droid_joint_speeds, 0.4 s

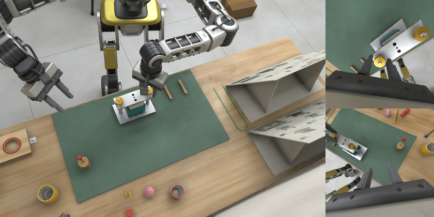R joints 93 58 -73 88 -74 82 -28, 525 -250 190, 27 45 -85, 86 -51 0, 44. L joints 95 16 -84 85 -86 98 36, 461 26 119, 0 0 -100, -54 -84 0, 38. Torso joints 324. Base. Camera 949 -64 959, -44 14 -89, 12 99 10

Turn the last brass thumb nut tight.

[0.00, 0.00, 0.00, 0.00, 0.00, 0.01, 0.00, 0.60, 0.09, 0.00, -0.11, -0.01, 0.09, -0.07, 2.03, 0.65, -0.002, 0.000, 0.000, 0.000]
